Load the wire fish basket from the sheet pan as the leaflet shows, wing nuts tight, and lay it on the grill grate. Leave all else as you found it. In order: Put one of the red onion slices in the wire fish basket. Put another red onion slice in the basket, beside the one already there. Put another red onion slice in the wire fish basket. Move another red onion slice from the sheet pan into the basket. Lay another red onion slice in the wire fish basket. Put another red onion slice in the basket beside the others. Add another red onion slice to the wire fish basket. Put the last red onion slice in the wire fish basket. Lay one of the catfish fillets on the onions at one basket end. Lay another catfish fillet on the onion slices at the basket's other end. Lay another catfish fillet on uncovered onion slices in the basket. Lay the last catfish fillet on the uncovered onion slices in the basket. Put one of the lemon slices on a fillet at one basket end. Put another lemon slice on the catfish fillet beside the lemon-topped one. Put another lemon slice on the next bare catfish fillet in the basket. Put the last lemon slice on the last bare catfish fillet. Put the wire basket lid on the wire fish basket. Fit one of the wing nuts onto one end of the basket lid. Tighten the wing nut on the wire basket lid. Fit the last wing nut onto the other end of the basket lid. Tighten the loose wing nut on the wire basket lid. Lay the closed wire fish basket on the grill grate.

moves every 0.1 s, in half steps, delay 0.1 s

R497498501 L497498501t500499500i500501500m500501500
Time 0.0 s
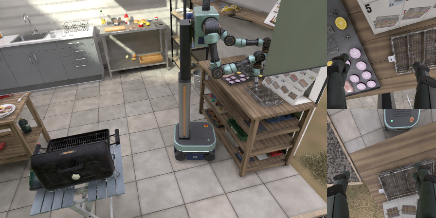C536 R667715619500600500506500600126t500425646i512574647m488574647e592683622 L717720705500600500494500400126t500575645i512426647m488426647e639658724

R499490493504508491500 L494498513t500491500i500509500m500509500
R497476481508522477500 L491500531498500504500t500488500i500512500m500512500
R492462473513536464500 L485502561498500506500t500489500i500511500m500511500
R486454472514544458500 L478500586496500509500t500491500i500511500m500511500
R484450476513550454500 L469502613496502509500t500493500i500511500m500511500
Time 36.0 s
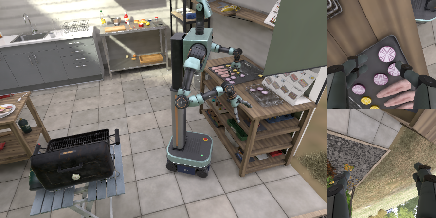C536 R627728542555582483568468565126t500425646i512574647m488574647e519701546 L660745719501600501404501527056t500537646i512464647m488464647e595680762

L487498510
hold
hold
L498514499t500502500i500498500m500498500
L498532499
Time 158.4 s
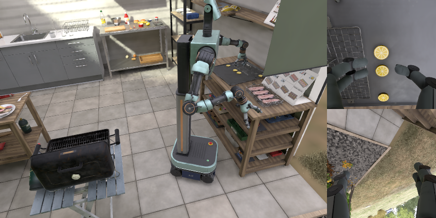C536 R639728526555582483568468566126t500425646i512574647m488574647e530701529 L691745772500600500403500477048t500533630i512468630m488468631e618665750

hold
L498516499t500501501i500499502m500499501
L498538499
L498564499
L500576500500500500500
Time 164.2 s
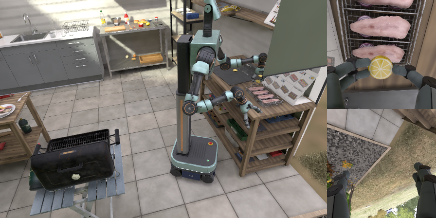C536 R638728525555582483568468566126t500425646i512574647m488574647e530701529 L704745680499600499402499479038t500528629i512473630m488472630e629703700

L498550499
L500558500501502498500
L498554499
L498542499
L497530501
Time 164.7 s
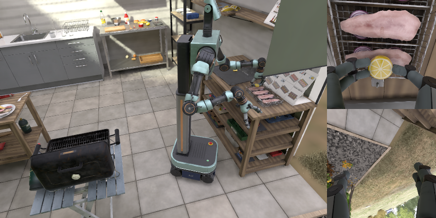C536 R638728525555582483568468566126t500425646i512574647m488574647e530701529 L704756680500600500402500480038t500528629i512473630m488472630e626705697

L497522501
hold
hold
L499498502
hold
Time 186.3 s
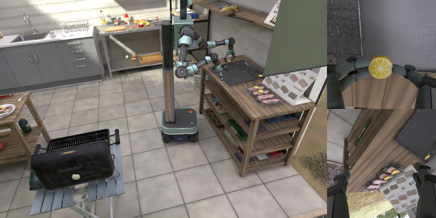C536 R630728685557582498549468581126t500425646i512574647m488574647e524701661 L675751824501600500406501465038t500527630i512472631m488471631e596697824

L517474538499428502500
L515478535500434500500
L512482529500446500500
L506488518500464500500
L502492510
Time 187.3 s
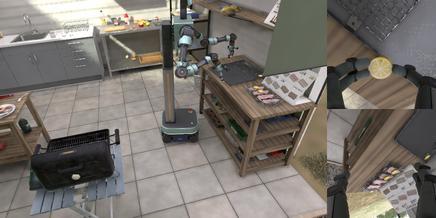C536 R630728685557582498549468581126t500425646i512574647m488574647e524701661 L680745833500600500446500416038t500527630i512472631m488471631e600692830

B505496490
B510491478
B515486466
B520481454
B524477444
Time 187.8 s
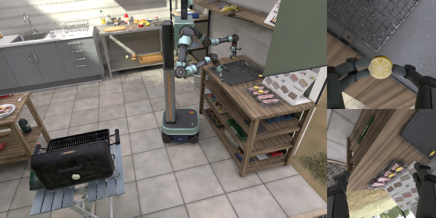C536 R629727677557582495553468579126t500425646i512574647m488574647e522701658 L687745822500600500442500419038t500527630i512472631m488471631e607692823

L498496495 B527474436
B530471429
B533468422
B534467419
B535465416
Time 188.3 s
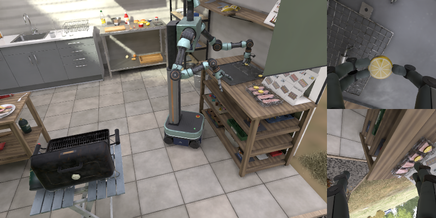C536 R619728641554582482570468564126t500425646i512574647m488574647e511701647 L709745768500600500424500435038t500527630i512472631m488471631e632692787

B534466417
B534466417
B532468422
B530470429
B528473436
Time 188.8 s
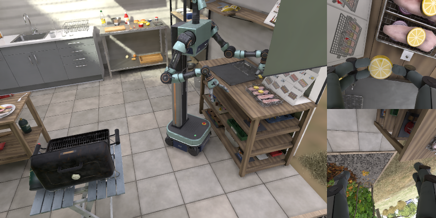C536 R596728599547582467585468541126t500425646i512574647m488574647e493701637 L718745695500600500409500459038t500527630i512472631m488471631e650692737

B525477443
B519482454
B515486464
B510491476
B505496489
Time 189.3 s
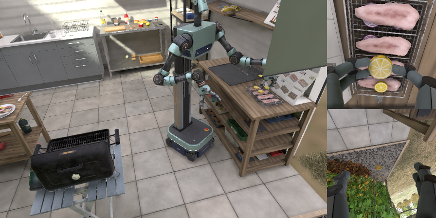C536 R574728577540582459591468524126t500425646i512574647m488574647e480700633 L712745648500600500403500477038t500527630i512472631m488471631e653692702

hold
hold
hold
hold
hold
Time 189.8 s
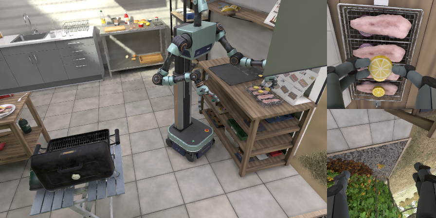C536 R571728576539582458592468523126t500425646i512574647m488574647e479701633 L711745644500600500402500479038t500527630i512472631m488471631e653692699

hold
hold
hold
L499512502
L499530502
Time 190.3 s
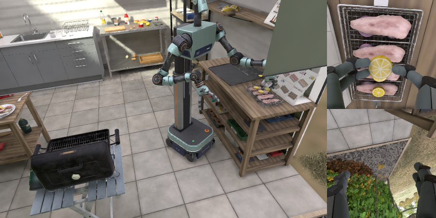C536 R572728575539582458592468523126t500425646i512574647m488574647e479701633 L711745644500600500402500479038t500527630i512472631m488471631e653692698

L499548502
L499558502
L499554502
L499542502
L500528500
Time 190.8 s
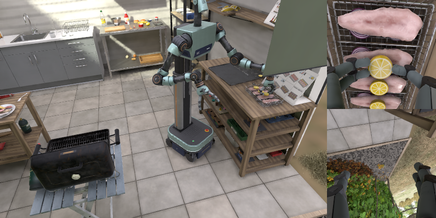C536 R572728575539582458592468523126t500425646i512574647m488574647e479701633 L711758644500600500402500479038t500527630i512472631m488471631e653692698

L499520502
L499510502
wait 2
Lt500496499i500503499m500504499
Lt500499500i500501500m500501500
Lt500501500i500499500m500499500
Lt500502500i500498500m500498500
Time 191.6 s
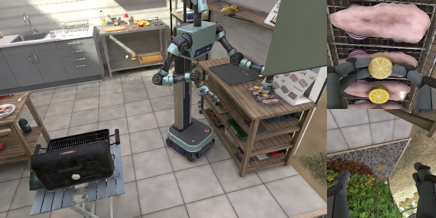C536 R571728575539582458592468523126t500425646i512574647m488574647e479701633 L711762644500600500402500479039t500528630i512472631m488471631e653692697

Lt500504501i500496500m500496501
Lt500504502i500496502m500495503
Lt500506502i500495502m500495504
Lt500506502i500497502m500495504
L499500502t500506501m500495504
L499486502t500504501m500495504
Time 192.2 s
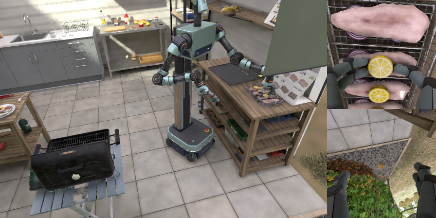C536 R571728575539582458592468523126t500425646i512574647m488574647e479701633 L711761644501600500402501479048t500533631i512467632m488468632e653692697

L498468504m500495503
L501442509t500499500m500498500
L498428521499494502500t500498500m500502498
L496444555499474502500m500503497
L494470589500454500500
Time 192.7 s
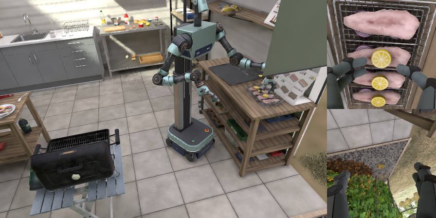C536 R572728575539582458592468523126t500425646i512574647m488574647e479701633 L711751645500600500403500478054t500536633i512466633m488464635e653693700

L494490611502444501500
L495494618502442501500
L496494616499442502500
L495494613499444502500
L493496612499444502500
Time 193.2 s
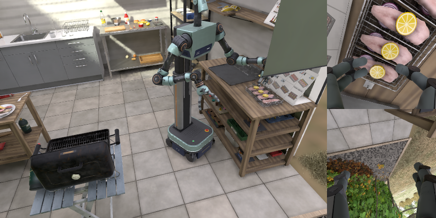C536 R572728575539582458592468523126t500425646i512574647m488574647e479701633 L710747671501600500423500437052t500535633i512466633m488466633e652702724

L494496615502442501500
L494496615500442500500
L496494616500442500500
L501494616499440502500
L508494614499438502500
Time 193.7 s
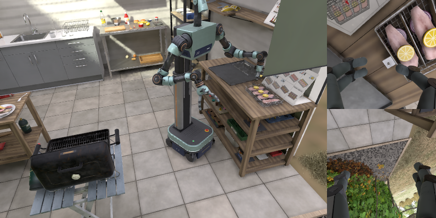C536 R572728575539582458592468523126t500425646i512574647m488574647e479701633 L709746700501600500462500407052t500535633i512466633m488466633e655695758

L521496609499434502500
L535494602500430500500
L554494588500428500500
L570494576500428500500
L589496562500430500500
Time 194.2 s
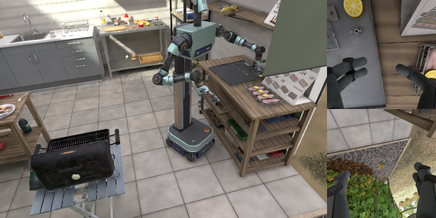C536 R572728575539582458592468523126t500425646i512574647m488574647e480701633 L716745726500600500520500402052t500535633i512466633m488466633e662669782

L599496549500434500500
L601498534500440500500
L591500522501448498500
L569500512503462499500
L543498506503476499500
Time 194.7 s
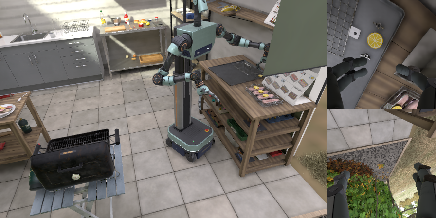C536 R572728575539582458592468523126t500425646i512574647m488574647e480701633 L738745738499600499566500425052t500535633i512466633m488466633e667676769

L521496502
hold
L498498499501500498500
hold
hold
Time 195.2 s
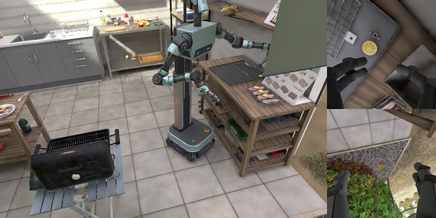C536 R572728575539582458592468523126t500425646i512574647m488574647e479701633 L746745739500600500577500436052t500535633i512466633m488466633e670677761

hold
hold
L496496498
L494496498
hold
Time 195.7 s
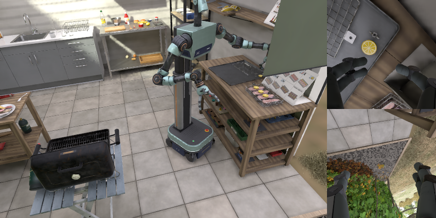C536 R572728575539582458592468523126t500425646i512574647m488574647e479701633 L746745738500600500577500436052t500535633i512466633m488466633e670677761

hold
hold
B503498503
B512492513
B524483527
B537474541
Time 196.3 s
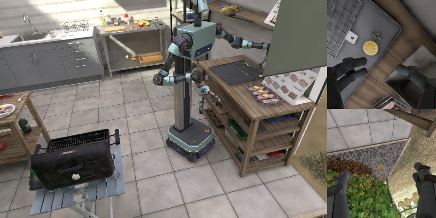C536 R575727574540582458591468525126t500425646i512574647m488574647e481701630 L746745740500600499578499438052t500535633i512466633m488466633e670677761

B546469549
B551466554
B551466554
B545470549
B535477539
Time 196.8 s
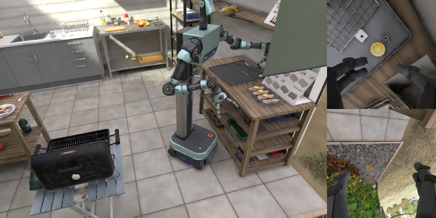C536 R604728549547582467586468540126t500425646i512574647m488574647e500701592 L742745744500600500588500453052t500535633i512466633m488466633e664677753

B523484527
B510493513
hold
hold
hold
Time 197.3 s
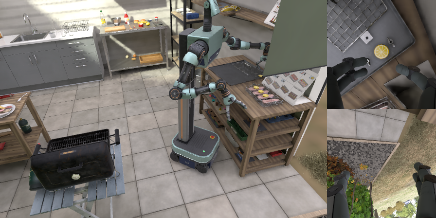C536 R615728544549582470583468546126t500425646i512574647m488574647e511700576 L741745747500600500591500459052t500535633i512466633m488466633e661677750

hold
hold
hold
hold
hold
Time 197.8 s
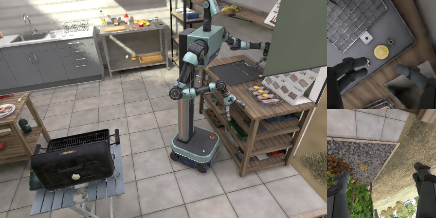C536 R615728544549582470583468546126t500425646i512574647m488574647e511701576 L741745747500600500591500459052t500535633i512466633m488466633e662677750

hold
hold
L488512503502500505500t500499501i500501500m500501500
L475528509504500511500t500497500i500503499m500503499
L463550515507500514500t500499500i500501500m500501500
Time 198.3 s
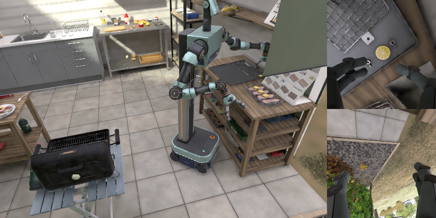C536 R615728544549582470583468546126t500425646i512574647m488574647e511701576 L740746748499600500591501459052t500535633i512466633m488466633e662678749

L462562518509500515500t500498499i500502499m500502499
L471562512506500511500t500501498i500499499m500499499
L488552503
L496536500t500501499i500499500
L498524499
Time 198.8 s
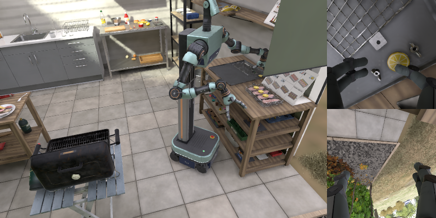C536 R615728545549582470583468546126t500425646i512574647m488574647e511701576 L733760751489599505590512459049t500534631i512467632m488467632e663682743

L498512506
L498504510
L498498519
L501494522
L502484516
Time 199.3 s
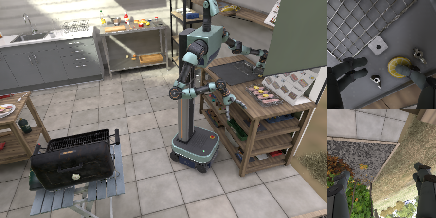C536 R615728544549582470583468546126t500425646i512574647m488574647e511701576 L733764753489599505590512459050t500534631i512467632m488467632e664682741

L505470504
L518460493
L531454483
L535458480
L529468484
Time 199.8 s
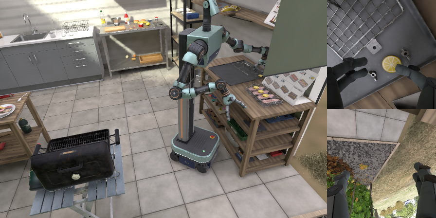C536 R615728545549582470583468546126t500425646i512574647m488574647e511701576 L738756752489599505590512459050t500534631i512467632m488467632e667679740

L515482491
hold
hold
hold
L494500504500510500500
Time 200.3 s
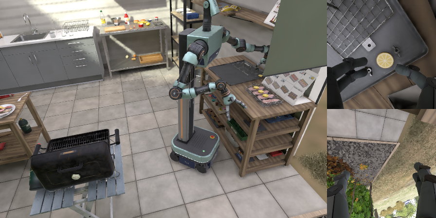C536 R615728545549582470583468546126t500425646i512574647m488574647e511701576 L741753751489599505590512459050t500534631i512467632m488467632e671677736

L491500505500522500500
L486502507500532500500
L483502508500536500500
L483502510500540500500
L483502510500540500500
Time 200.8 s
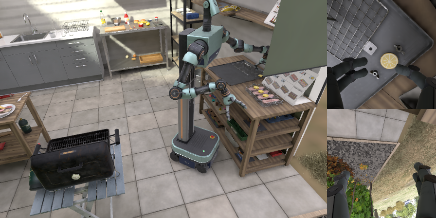C536 R615728544549582470583468546126t500425646i512574647m488574647e511701576 L739754753490599508578512439050t500534631i512467632m488467632e668679740

L485504509500540500500
L486510507500536500500
L489526504500524500500
L492540503500512500500
L496538500
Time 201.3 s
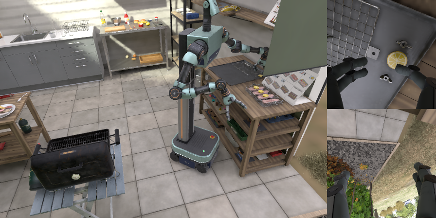C536 R615728545549582470583468546126t500425646i512574647m488574647e511701576 L736757755493599510559513420050t500534631i512467632m488467632e663681744

L497526501
L498514504
L499506508
L499498517
L499494523
